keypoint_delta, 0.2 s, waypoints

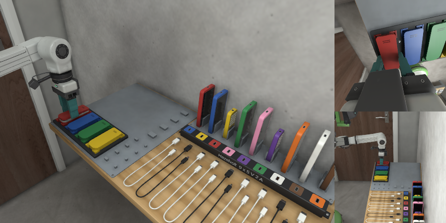R -338 510 713, 3 100 -9, 74 -9 -67, 44. Base. Camera 544, 1 58 82, 100 -2 0

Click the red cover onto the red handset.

R502501491500499504493503509 B500500500
